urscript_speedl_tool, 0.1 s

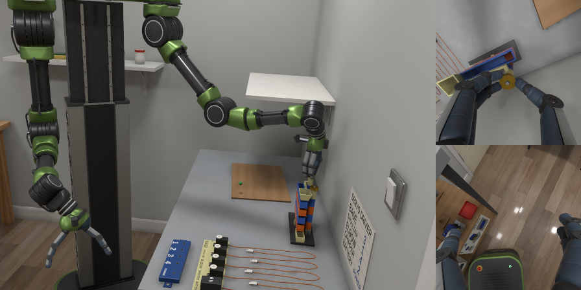R -381 747 1024, 21 87 -45, -90 0 -43, 126, tips 0 -88 137, 12 87 139, -12 87 139. L 373 554 1336, -3 100 -5, 61 6 79, 20, tips 0 19 146, 12 -18 147, -12 -18 147. Base. Camera 1556, 2 33 94, 100 -5 0

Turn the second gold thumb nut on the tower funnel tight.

speedl(in_tool([0.000, 0.000, 0.000, 0.00, 0.00, 0.00]), a=5) # right
rq_move(0) # right
set_thumb([0.000, 0.000, 0.000]) # right
set_index([0.000, 0.000, 0.000]) # right
set_middle([0.000, 0.000, 0.000]) # right
speedl(in_tool([-0.005, 0.003, 0.003, -0.01, 0.03, 0.81]), a=5) # left
rq_move(252) # left
set_thumb([0.000, -0.067, -0.041]) # left
set_index([0.000, 0.050, -0.026]) # left
set_middle([0.000, 0.051, -0.026]) # left
set_base([0.000, 0.000, 0.00])
